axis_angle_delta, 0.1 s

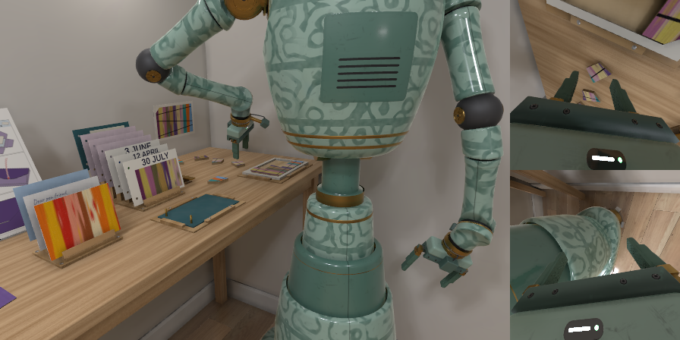R -11 -253 568, 38 31 -87, -15 -91 -39, 110. L 345 275 863, 42 4 -91, -81 47 -35, 58. Base. Camera -863 228 1139, 96 0 -28, -1 -100 -2

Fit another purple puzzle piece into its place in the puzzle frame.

right position: 0.0 0.0 0.0
left position: 2.1 2.9 0.0; rotation: 0.48 0.14 -0.87 21.6
base: 0.0 0.0 0.0
